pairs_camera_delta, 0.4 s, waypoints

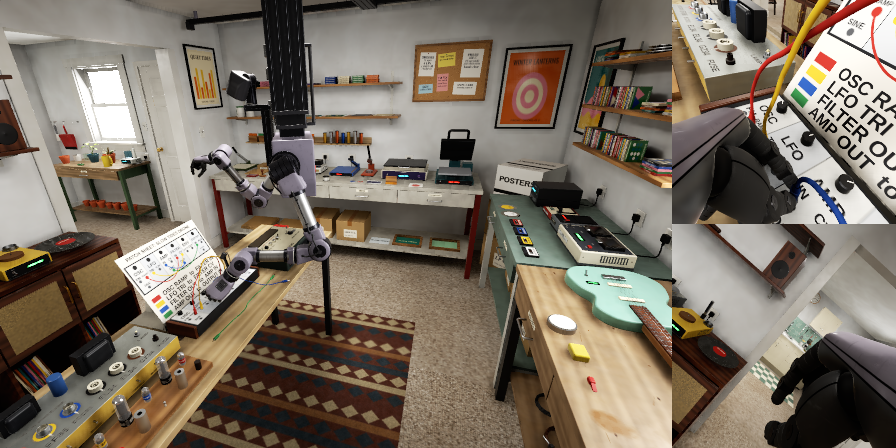R -789 -285 1843, -44 76 48, -87 -49 -2, 7, tips 15 31 124, 22 62 125, 5 44 74, -11 40 66, -27 38 60. L -520 299 1366, -41 53 74, 53 -52 66, 0, tips 10 -38 124, 21 -52 125, 5 -45 63, -12 -43 56, -28 -40 51. Base. Camera 1678, -3 -92 -38

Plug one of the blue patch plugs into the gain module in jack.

R: position x=+0 y=+0 z=+0 grip=+1 thumb thumb_x=+0 thumb_y=+0 thumb_z=+0 index index_x=+0 index_y=+0 index_z=+0 middle middle_x=+0 middle_y=+0 middle_z=+0 ring ring_x=+0 ring_y=+0 ring_z=+0 little little_x=+0 little_y=+0 little_z=+0 | L: position x=+2 y=+8 z=+4 rotation rx=+0.0 ry=+0.1 rz=-0.4 thumb thumb_x=+8 thumb_y=-23 thumb_z=-10 index index_x=-2 index_y=+22 index_z=-12 middle middle_x=+0 middle_y=+0 middle_z=+0 ring ring_x=+0 ring_y=+0 ring_z=+0 little little_x=+0 little_y=+0 little_z=+1 | base forward=+0 left=+0 turn_left=+0.0
